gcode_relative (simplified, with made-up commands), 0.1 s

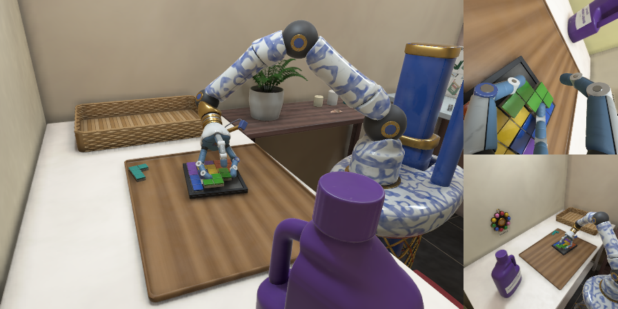R 462 -237 61, 38 75 -55, 90 -17 40, 63, tips 0 -37 147, 38 22 146, -33 19 147. Camera 962 347 471, -61 -67 -42, -75 67 2

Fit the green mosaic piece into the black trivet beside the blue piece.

G91 G1 X0.0 Y0.0 Z0.0 A0.0 B0.0 C0.0 S47.8
